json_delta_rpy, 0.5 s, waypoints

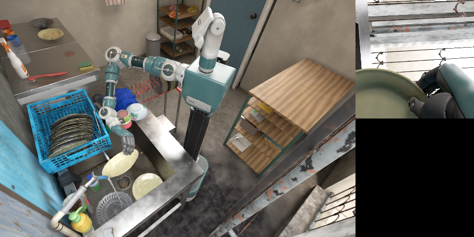R 441 -197 427, 70 44 -56, -27 89 36, 0, tips 17 55 120, 20 69 124, 4 65 124, -13 63 121, -28 67 109. Base. Camera 771 194 1251, -61 -26 -75, -48 87 9

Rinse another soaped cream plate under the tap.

{"arm": {"position": {"x": 29.1, "y": 10.9, "z": 19.5}, "rotation": {"roll": 20.4, "pitch": -0.9, "yaw": -14.7}, "thumb": {"thumb_x": 1.7, "thumb_y": 15.9, "thumb_z": -9.4}, "index": {"index_x": 0.0, "index_y": -14.0, "index_z": -4.0}, "middle": {"middle_x": 0.9, "middle_y": -4.8, "middle_z": -2.2}, "ring": {"ring_x": 0.1, "ring_y": 0.0, "ring_z": -0.3}, "little": {"little_x": 0.1, "little_y": -0.1, "little_z": 0.0}}, "base": {"forward": 0.2, "left": 0.1, "turn_left": 0.0}}
